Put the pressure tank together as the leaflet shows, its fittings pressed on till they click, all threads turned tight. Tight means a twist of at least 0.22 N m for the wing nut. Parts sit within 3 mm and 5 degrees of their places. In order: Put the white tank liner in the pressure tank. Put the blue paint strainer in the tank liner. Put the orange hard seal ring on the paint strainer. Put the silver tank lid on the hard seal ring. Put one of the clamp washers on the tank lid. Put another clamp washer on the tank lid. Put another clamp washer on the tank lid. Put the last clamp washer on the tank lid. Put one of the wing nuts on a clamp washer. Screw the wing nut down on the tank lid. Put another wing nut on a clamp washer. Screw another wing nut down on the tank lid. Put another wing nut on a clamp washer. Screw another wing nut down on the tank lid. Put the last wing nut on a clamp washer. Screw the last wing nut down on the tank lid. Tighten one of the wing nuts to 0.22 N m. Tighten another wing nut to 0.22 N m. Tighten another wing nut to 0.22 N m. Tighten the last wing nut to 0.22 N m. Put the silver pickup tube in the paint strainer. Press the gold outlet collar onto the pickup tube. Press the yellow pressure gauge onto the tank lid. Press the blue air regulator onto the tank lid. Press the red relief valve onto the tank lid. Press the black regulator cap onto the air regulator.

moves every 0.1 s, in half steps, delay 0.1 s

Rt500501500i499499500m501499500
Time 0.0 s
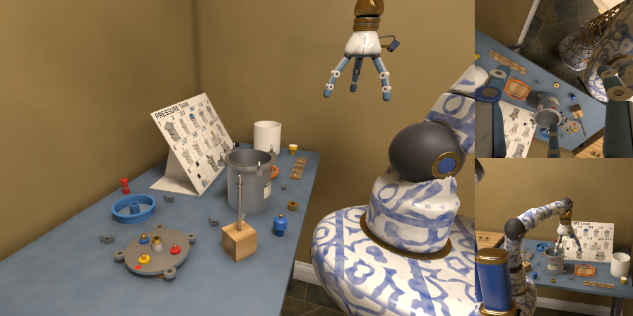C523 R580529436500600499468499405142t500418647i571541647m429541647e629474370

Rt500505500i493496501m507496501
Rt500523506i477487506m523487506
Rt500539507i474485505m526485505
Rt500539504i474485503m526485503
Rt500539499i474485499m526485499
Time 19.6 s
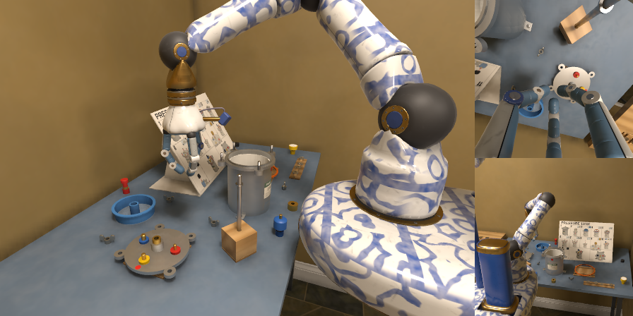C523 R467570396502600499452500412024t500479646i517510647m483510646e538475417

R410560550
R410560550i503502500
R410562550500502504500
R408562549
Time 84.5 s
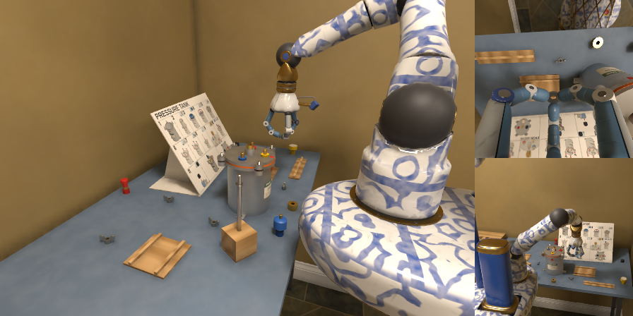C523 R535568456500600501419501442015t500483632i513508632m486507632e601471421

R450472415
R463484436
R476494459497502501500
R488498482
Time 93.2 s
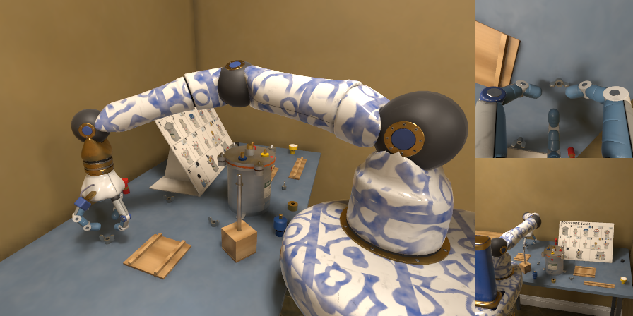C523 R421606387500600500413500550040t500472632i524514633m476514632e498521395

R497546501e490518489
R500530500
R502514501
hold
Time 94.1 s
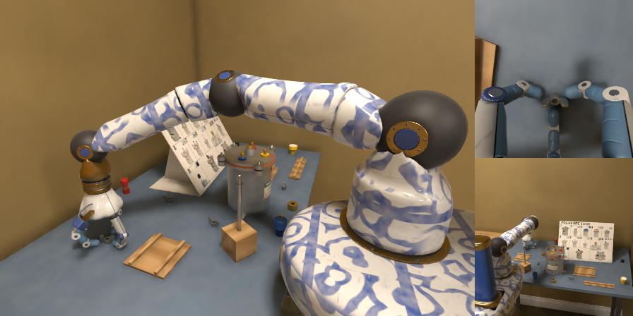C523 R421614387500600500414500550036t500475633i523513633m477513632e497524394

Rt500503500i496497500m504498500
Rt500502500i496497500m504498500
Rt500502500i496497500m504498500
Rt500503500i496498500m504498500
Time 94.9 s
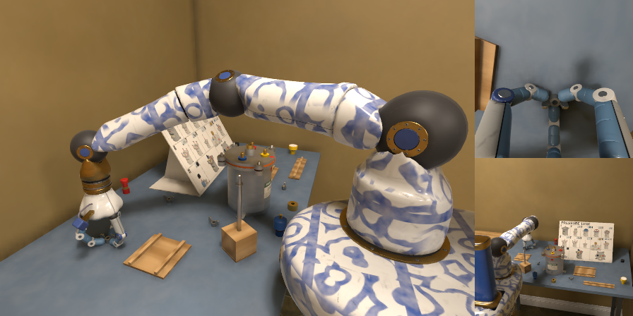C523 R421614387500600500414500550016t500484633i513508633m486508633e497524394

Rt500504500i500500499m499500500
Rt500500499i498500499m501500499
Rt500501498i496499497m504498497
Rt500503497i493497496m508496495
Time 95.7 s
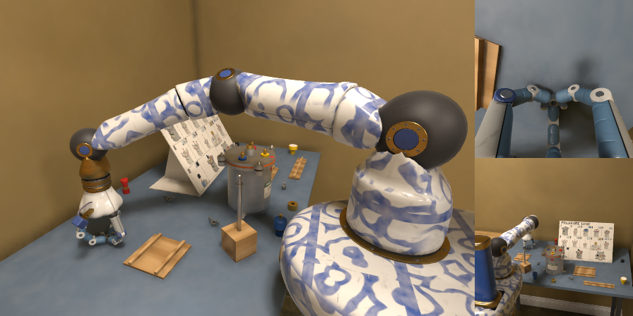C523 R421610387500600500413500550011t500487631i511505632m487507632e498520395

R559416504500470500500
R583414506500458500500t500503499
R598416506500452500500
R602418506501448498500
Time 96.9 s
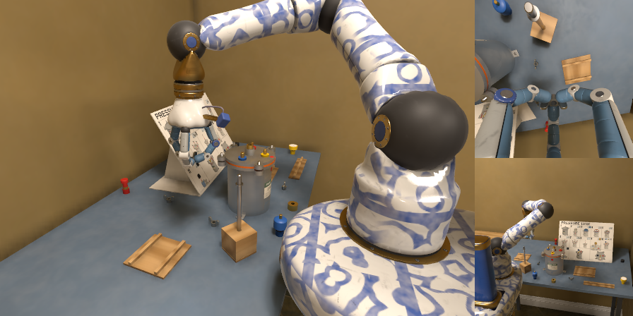C523 R480558390499600501413499450011t500487632i511506632m487507632e559481411

R604422506499448497500e610496494
R600424507499450497500e602506492
R593428508500454496500e589512491
R574442506500462496500i492499496m508496495e567514492
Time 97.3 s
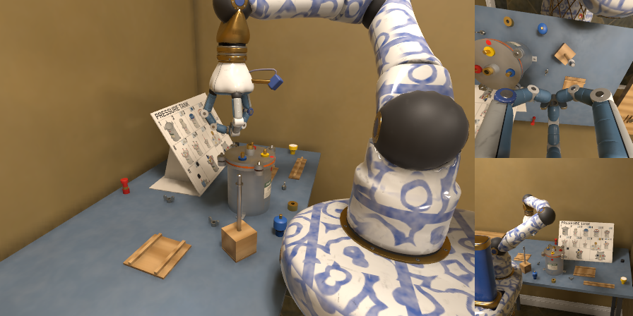C523 R501542391499600500437499423011t500487632i511506632m487507632e582482410

R549462502500474496500e541512496
R526480500499486497500
R511492500
hold
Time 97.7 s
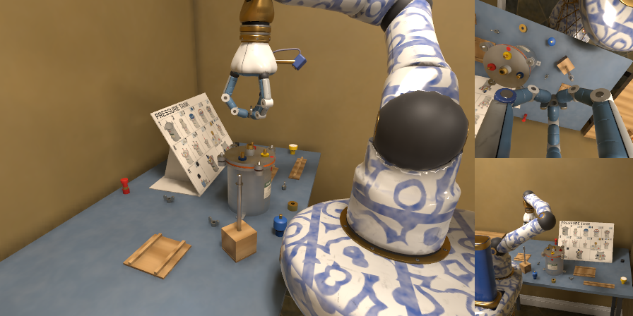C523 R508537392499600500447500415011t500487632i511506632m487507632e588484409

hold
hold
Re504476482
R498500499501498498500e511440450
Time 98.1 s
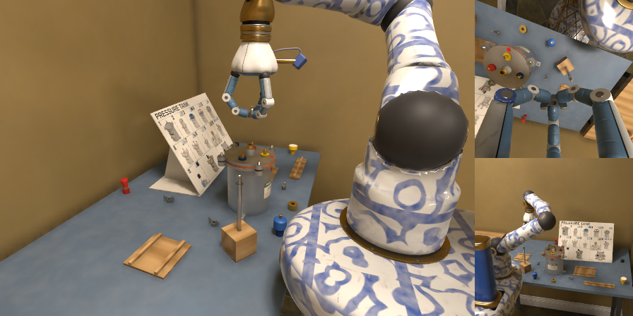C523 R508537392500600500447500415011t500487632i511506632m487507632e588483409

Re511416424
Re508412412
R501498498e500418406
R501500498e492426405
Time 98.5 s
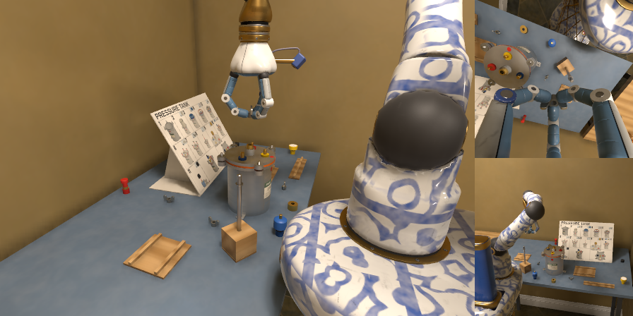C523 R508536392500600500447500415011t500487632i511506632m487507632e589464390

Re482436407
R500500500498500499500e473444407
R500500500i493499496m509497495e466452409
R498500499e463460414
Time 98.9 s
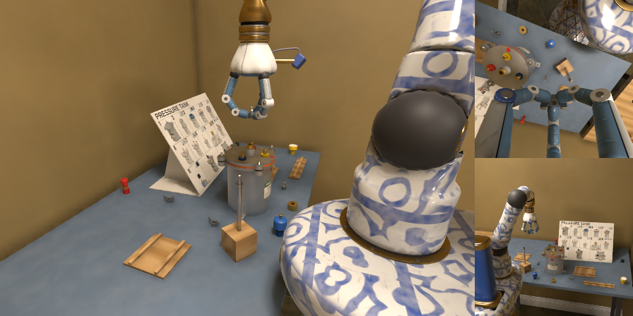C523 R508536392501600500447500415011t500487632i511506632m487507632e583451370

Re462466422
R500502500e463474429
Re465482441
Re469488451
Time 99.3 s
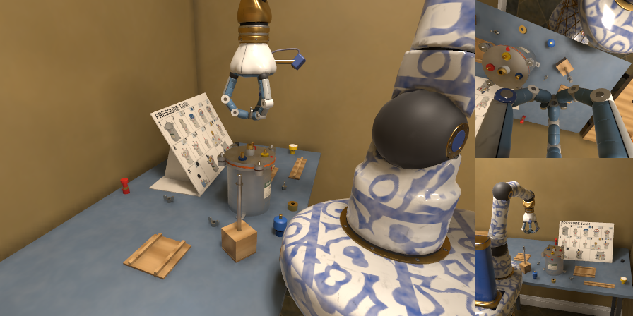C523 R508536392500600500447500415011t500487632i511506632m487507632e575445355

Re479494469
R500500500
hold
hold
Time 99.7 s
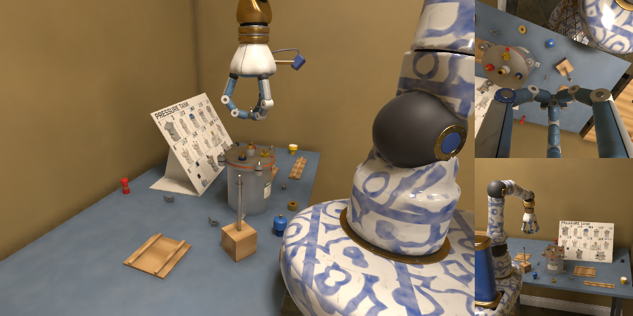C523 R508536392500600500447500415011t500487632i511506632m487507632e573445351

R489516519500492500500
R475536542498484499500
R461554564498476499500
R453562578499470502500e325522480
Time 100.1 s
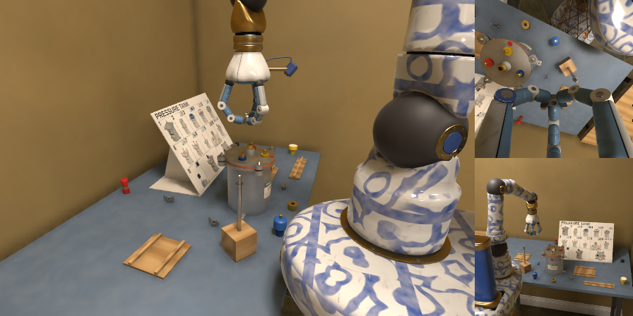C523 R505541397501600499454499411011t500487632i511506632m487507632e563444349

R451568588501468503500
R454572589501468503500
R458566582501472503500
R463554569503476503500
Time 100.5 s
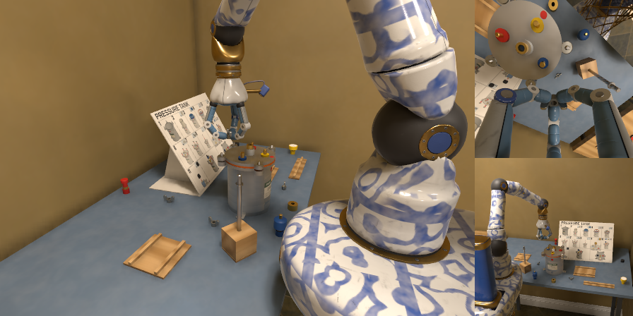C523 R494557417501600499478499402011t500487632i511506632m487507632e523455354

R472538549503482503500
R483524530501488503500
R492510514501494503500
hold
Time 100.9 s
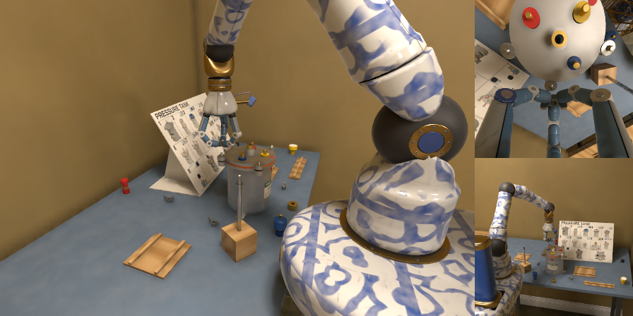C523 R490563425501600499488499401011t500487632i511506632m487507632e517460360

hold
hold
hold
R505516504503500499500
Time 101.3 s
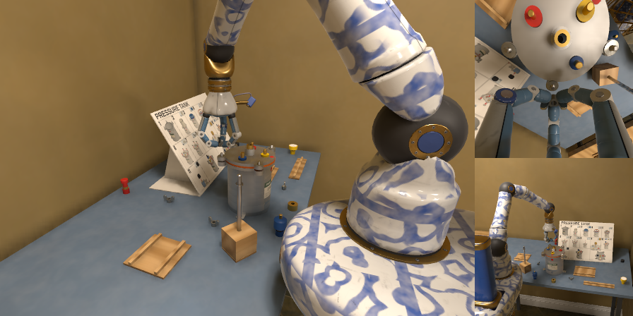C523 R490563425500600500488500401011t500487632i511506632m487507632e517460360

R508530506505500498500
R505528504
R502518501
R500510500
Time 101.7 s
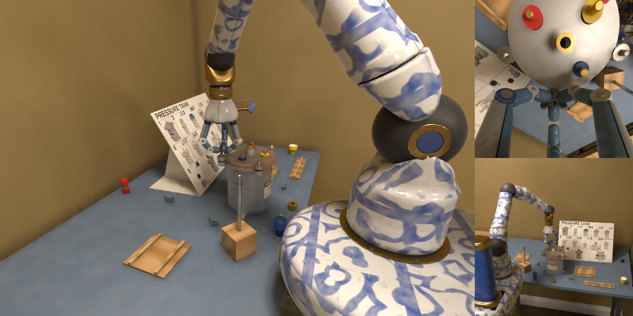C523 R491569426501600502488502401011t500487632i511506632m487507632e515462361

R500504500
hold
hold
R500500500500502500500
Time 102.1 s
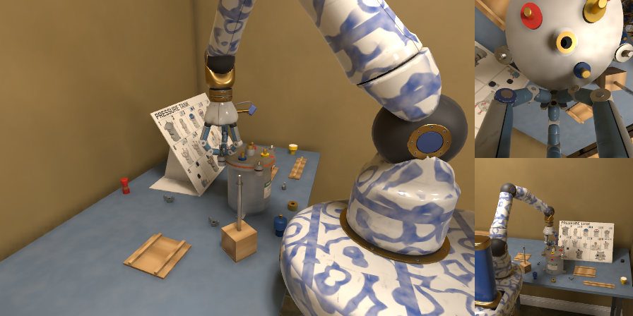C523 R491569426501600502488502401011t500487632i511506632m487507632e515462361

R500502500500510500500
R501502498500544500500e483510488
R501502498500580500500i494499497
R502502496501600498500m509496494
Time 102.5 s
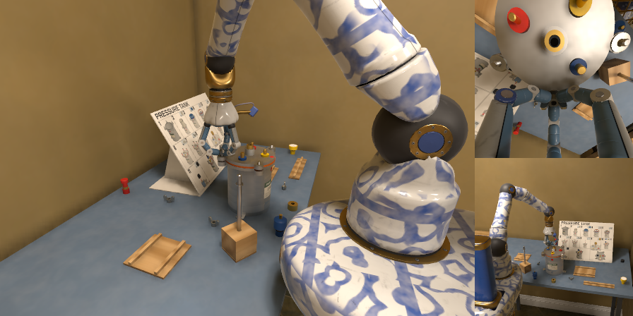C523 R490570426501600502458502409011t500487632i511506632m487508632e512464360

R502502496499606497500e468522479
R501502498498606499500
R501502498500606500500i493500497e467526481
R501502498499606497500
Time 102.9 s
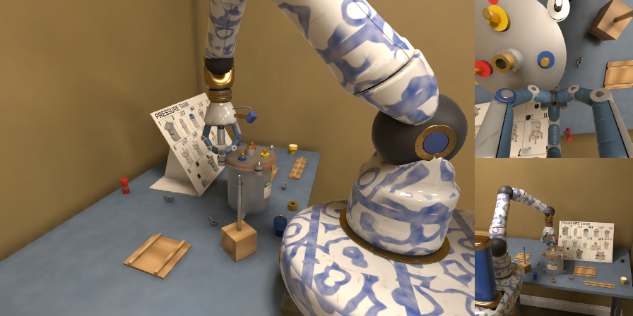C523 R490569426502600501410502456011t500487632i511506632m487508632e507467357

R499502497499606497500t500502499
R499504497499606497500e470530485
R498504499500606500500
R498504499500606500500i493500497e471532487
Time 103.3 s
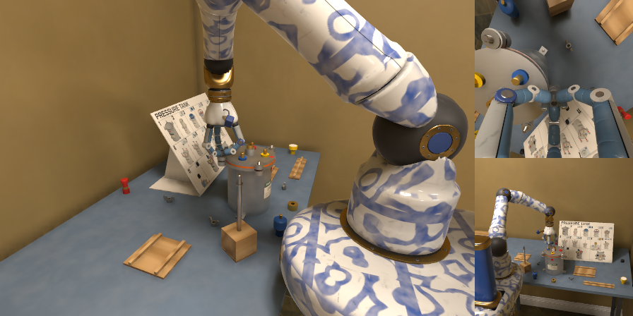C523 R490569425501600499409502542011t500487632i511506632m487508632e500474352

R500502500498598499500
R500500500499562497500
R500496500
hold
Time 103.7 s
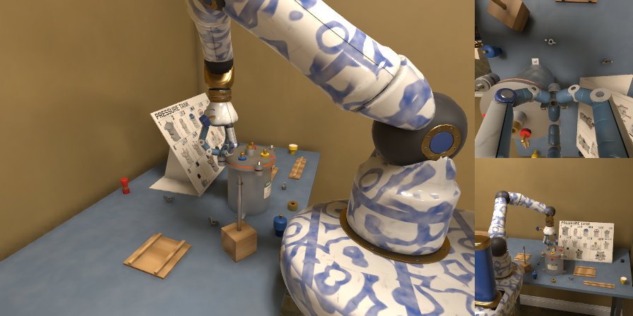C523 R490569425501600499438502579011t500487632i511506632m487508632e496478351

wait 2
R501494503t500501499i496500498m505497497
R503492503t500500499i499500500m501500500
Rt500499500i501501500m499501500
Rt500498500i501501499m498501500
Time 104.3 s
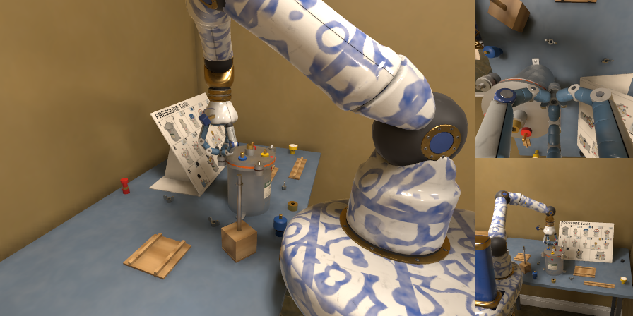C523 R490568425501600498438502578013t500486632i513506634m487508632e496478351

R501496503t500498500i501502499
Rt500497500i501502499m497501500
R493496501499496502500t500491500i507506499m493504500
R485492500501492503500t500483500i513510499m488507500
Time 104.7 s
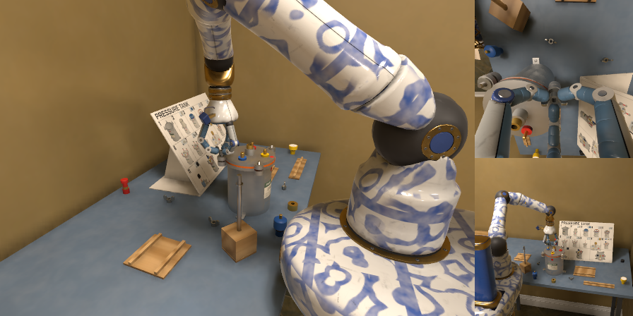C523 R490568426501600499438502578019t500483632i516507633m484509632e497477351

R478488501502488501500t500482503i520514503m485509507
R475486502502488501500t500486508i517510511m483509513
R474488504500488500500t500486513i513507513m483509513
R476490505500488500500i508504510m490506508e496506500
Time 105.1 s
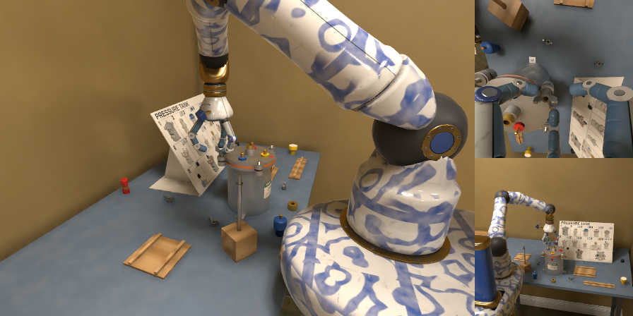C523 R485565426500600500432501573061t500463638i535521639m466519642e497477351

R477494503502488501500e494508499
R476498505501490503500m500500501
R477500512501494503500
R479500519t500498500
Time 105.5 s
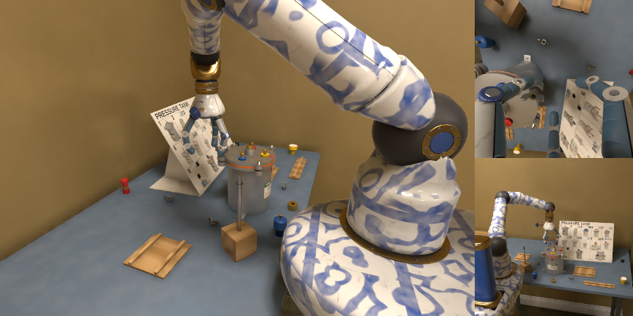C523 R480564427500600500426500567076t500455646i541524647m460524647e496479352

R484500526
R492500534500500500500
R500500535
R508500532
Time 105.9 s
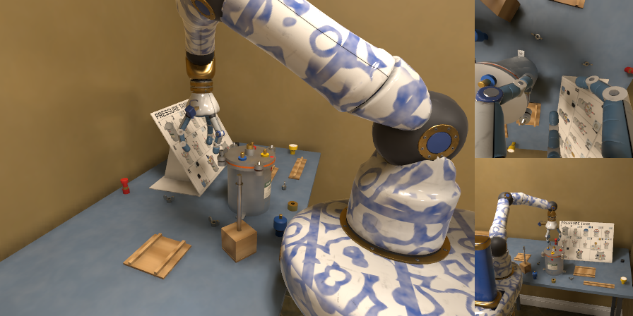C523 R477564433500600500425500567077t500453647i541524647m460523647e495481358

R518500528
R528500521
R533500510e505496504
R534500497e504492495
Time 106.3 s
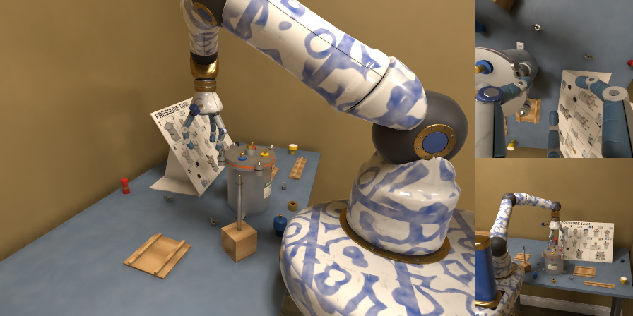C523 R481565438500600500426500567076t500455646i541524647m460523647e496481361

R530500482e505486485
R521500477
R511500481t500497501
Rt500496501
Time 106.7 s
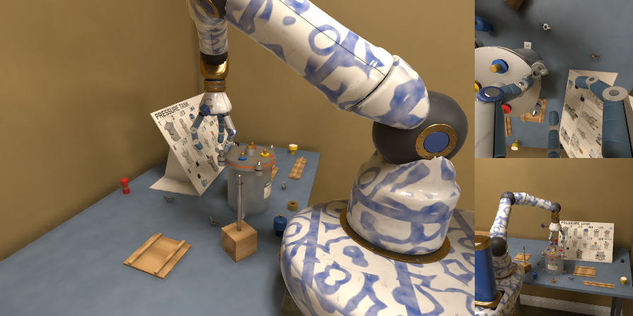C523 R486565435500600500425499567076t500456646i541524647m460523647e497479358

Rt500496500
R500500500
R499500497
R496500485
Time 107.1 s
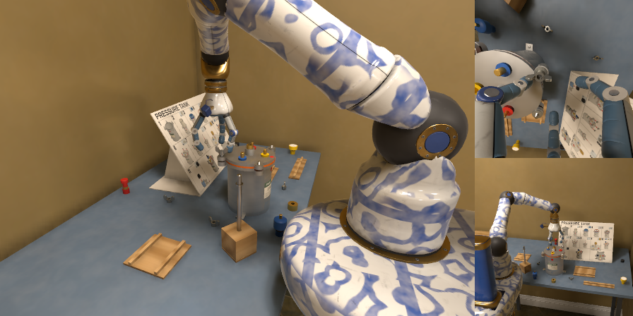C523 R486565435500600500425500567077t500453647i541524647m460523647e497479357

R491500472
R482500470
R472500479
R466500494
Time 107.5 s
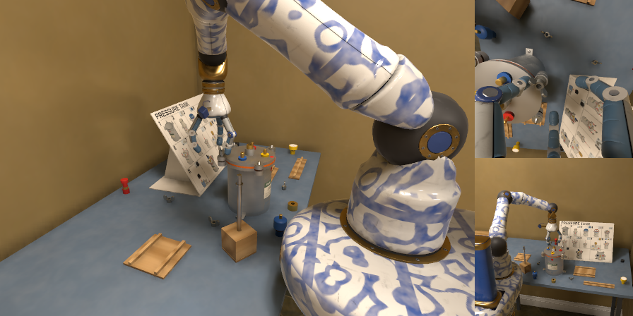C523 R484565430500600501425499567078t500452647i541524647m460523647e497478354

R466500509t500501500
R474500524t500503500
R487500534t500504500e492522529
R504500537t500506500
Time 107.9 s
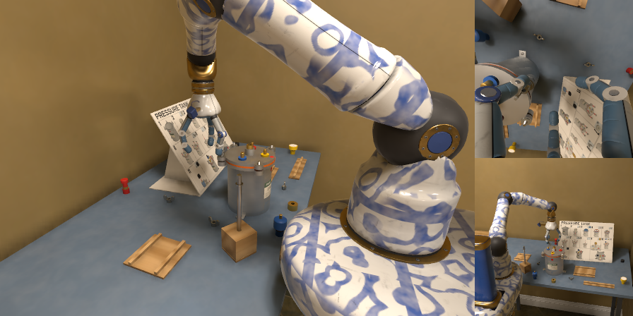C523 R477565432500600500425500567080t500449647i541524647m460523647e495481357

R518500534t500507500
R534500528
R539500515
R537500495
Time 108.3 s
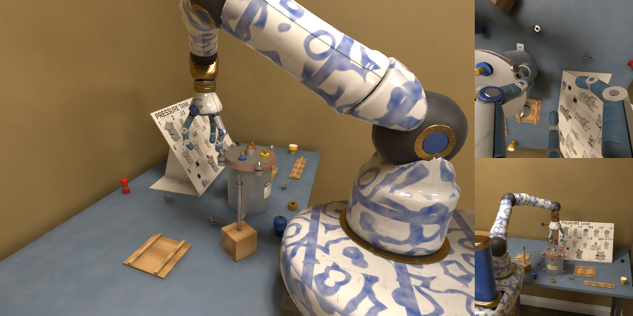C523 R481565438500600500426500567074t500457647i541524647m460523647e496481361

R531500479t500497500
R516500468t500496500
R501500463t500495500
R486500468t500494500e493500471
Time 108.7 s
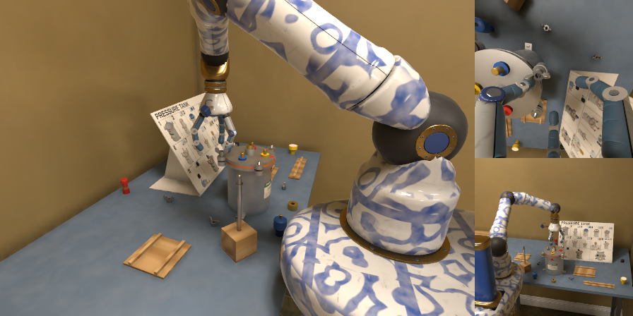C523 R486565433500600500426499567075t500457646i541524647m460523647e497478356

R476500476
R466500487t500496500
R464500502
R470500519t500501500
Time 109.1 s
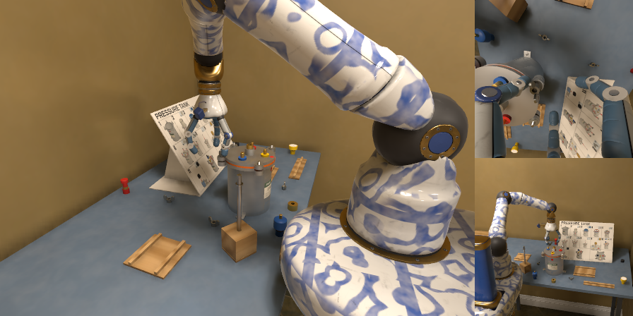C523 R480565429500600500425500566080t500449646i541524647m460523647e495479353

R480500531t500503501
R497502536t500505500
R511500535t500507500
R528500532t500507500
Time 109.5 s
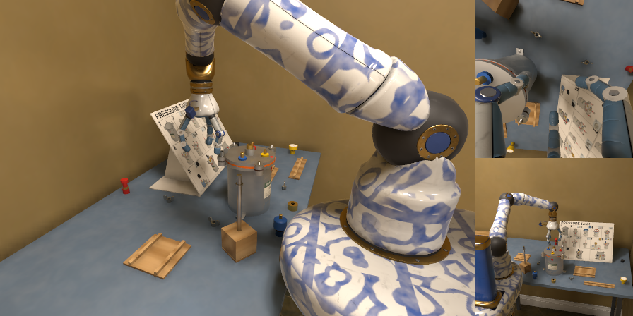C523 R477565434500600500426500567079t500450647i541524647m460523647e495482359

R540502524t500505500
R540500502t500501500
R536500483e505486485
R522500470t500496500
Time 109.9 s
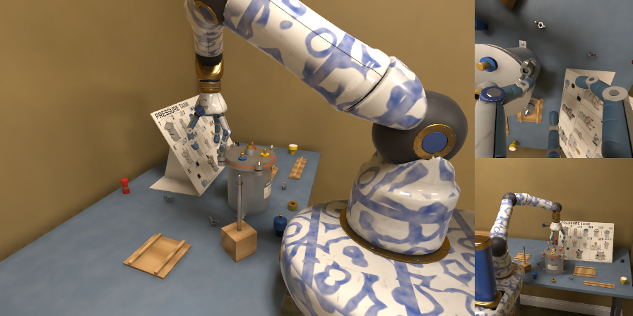C523 R484565437500600500426500567074t500458646i541524647m460523647e496480360

R507500464t500495500
R491500466t500494500
R480500471
R469500482t500496501
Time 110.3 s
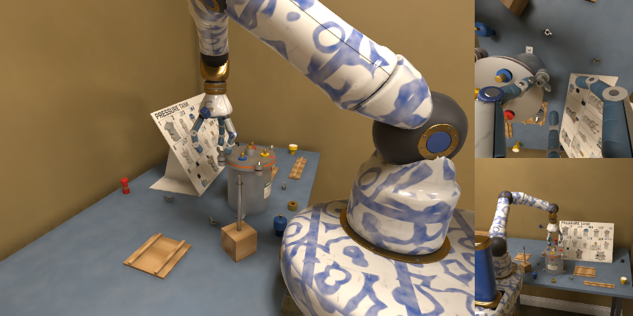C523 R485565431500600501425499567077t500454646i541524647m460523647e497478354

R463500495
R468500514
R476500529t500502500
R491500535t500504500
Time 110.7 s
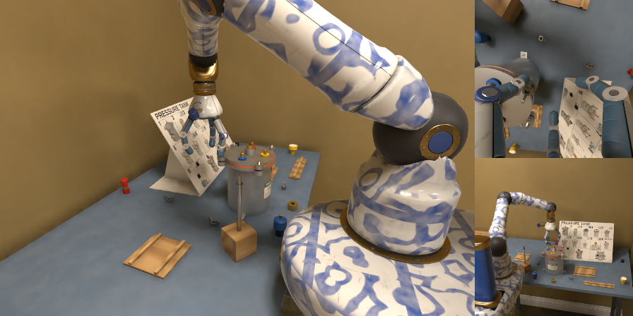C523 R478565431500600500425500567080t500448647i541524647m460523647e495481356

R506502536t500506499e496516529
R522500534t500506499
R535500529t500505499
R539500511
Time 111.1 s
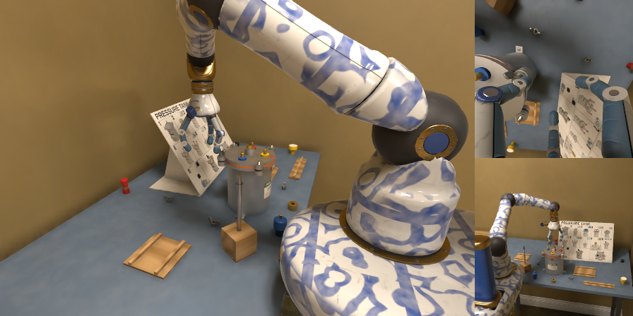C523 R478566436500600500426500567077t500454646i541524647m460523647e494483360

R537500490t500499500
R527500477t500497501
R515500470t500496501
R507494479t500495501
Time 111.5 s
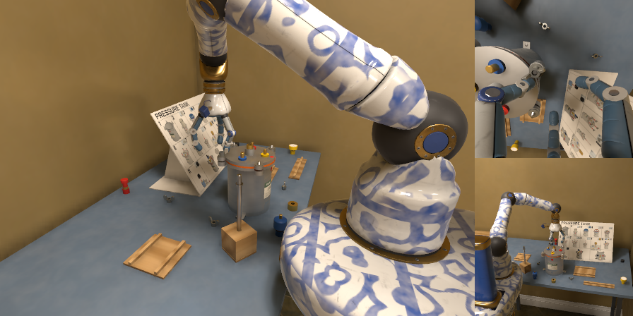C523 R486566435500600500426500567074t500457646i541524647m460523647e497479357

R501484492t500495501
R502468501t500495500e504494495
R501456503e506490496
R499468502t500499500
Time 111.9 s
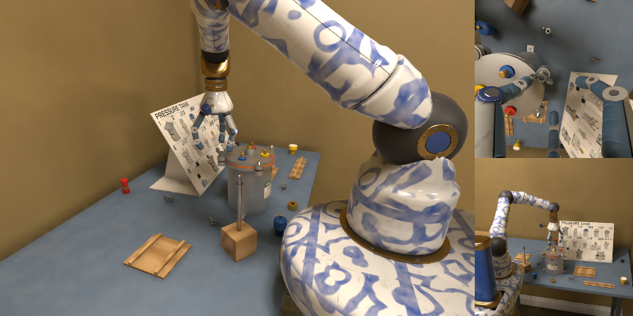C523 R486561433500600500425500567078t500452647i541524647m460523647e498476356

Rt500501500
Rt500502500
hold
R500496500t500503500i498499500m503499499
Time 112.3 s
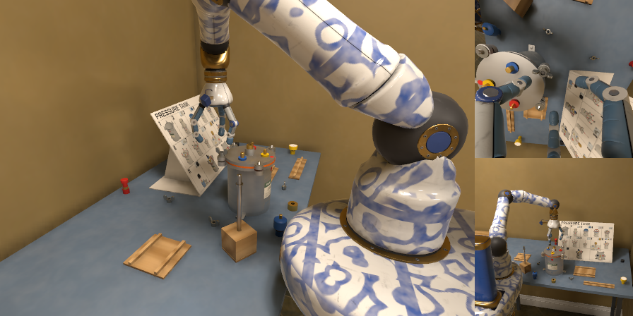C523 R486558433500600500426500567078t500453647i541524647m460523647e498476356

R491482500t500508495i493496494m507496493
R478474499503500499500t500511491i490494489m511494488
R452494499505502498500t500512487i490494487m510494487
R427526497508504497500t500511490i491494491m508495492
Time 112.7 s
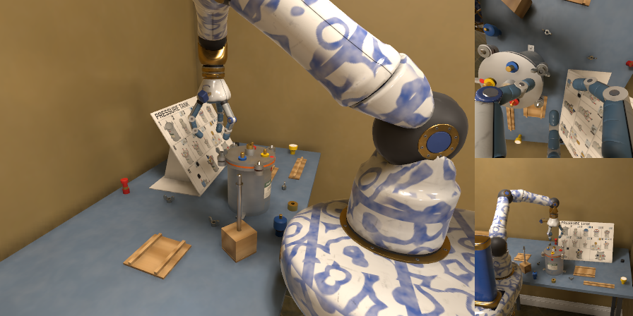C523 R484555433500600501425499567061t500460642i534520641m467519641e499475355

R414558497511504496500t500506498i499499501m500500501e458558490
R412578496511502496500t500500502i497498501m502499501e454570491
R415590495510502498500t500495503i497499499m502499499e458574497
R417594496510504498500t500499497i498499497m502499497e463578499
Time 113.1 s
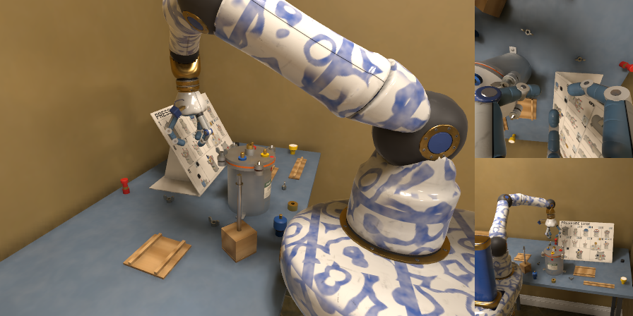C523 R465568433504600508427498568046t500469636i527515636m473516635e489491354

R423598497510504498500t500503496e466584503
R427600497509502500500t500505497i499500499m501499499
R448600504508502501500t500499500i497499499m502499499
R471594507t500500501i494497497m505497498
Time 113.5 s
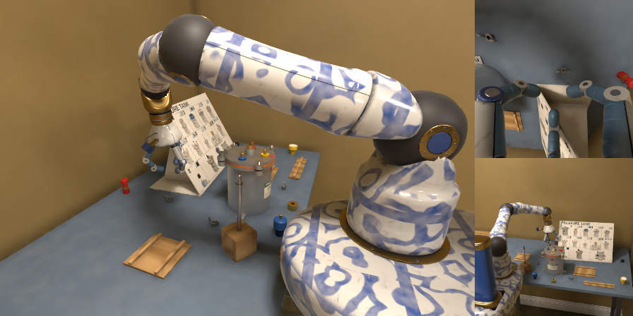C523 R449589432507599514428495570042t500471633i525515633m475514633e483508356

R488572508504500502500t500501500i500499500m501500500
R498544505t500503499i501500500
R501520503m498501501
hold
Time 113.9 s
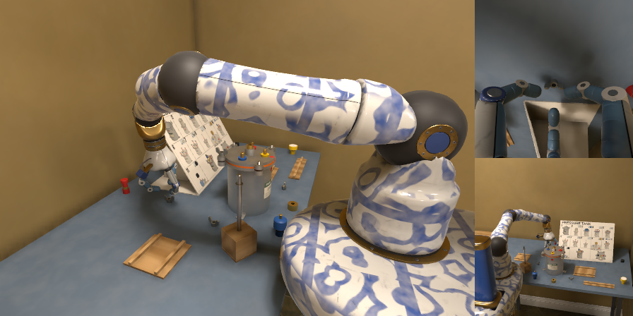C523 R446602433507598516429494570038t500471633i523513632m477513632e482515358

hold
hold
hold
R502518501494500504500
